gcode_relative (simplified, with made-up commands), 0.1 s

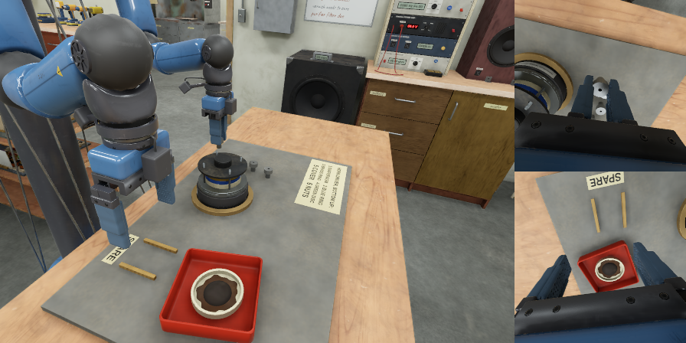R 450 -386 1005, 0 0 -100, 16 99 0, 94. L 440 12 954, 1 0 -100, 14 99 0, 23. Base. Camera 655 -673 1287, -12 84 -52, 98 18 7

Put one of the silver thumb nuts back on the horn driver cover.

T2 G91 G1 X5.6 Y-12.2 Z14.8 A0.0 B0.0 C11.8 S0.0
